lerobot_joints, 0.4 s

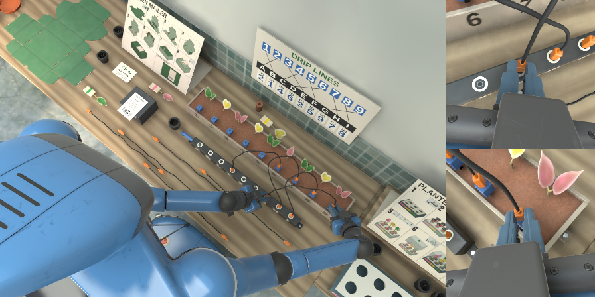R joints 37 28 51 47 -80 -96, 590 -399 112, 47 55 -70, 76 -65 0, 11. L joints -50 7 74 -22 -40 31, 469 -161 69, 62 -36 -70, -50 -86 0, 11. Torso joints 802. Base. Camera 103 -252 1510, 27 23 -94, 64 -77 0
{"right_j1.pos": 36.9, "right_j2.pos": 27.9, "right_j3.pos": 51.4, "right_j4.pos": 46.7, "right_j5.pos": -80.0, "right_j6.pos": -95.7, "right_grip.pos": 12, "left_j1.pos": -49.8, "left_j2.pos": 7.0, "left_j3.pos": 74.2, "left_j4.pos": -22.1, "left_j5.pos": -39.8, "left_j6.pos": 31.4, "left_grip.pos": 11, "t1.pos": 802.2, "forward.pos": 0.0, "left.pos": 0.0, "turn_left.pos": 0.0}

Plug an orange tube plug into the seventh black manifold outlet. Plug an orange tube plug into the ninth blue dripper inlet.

{"right_j1.pos": 36.9, "right_j2.pos": 31.1, "right_j3.pos": 41.4, "right_j4.pos": 47.7, "right_j5.pos": -75.5, "right_j6.pos": -100.5, "right_grip.pos": 0, "left_j1.pos": -49.6, "left_j2.pos": 8.8, "left_j3.pos": 68.0, "left_j4.pos": -23.9, "left_j5.pos": -35.8, "left_j6.pos": 33.7, "left_grip.pos": 0, "t1.pos": 801.6, "forward.pos": 0.0, "left.pos": -0.1, "turn_left.pos": 0.0}
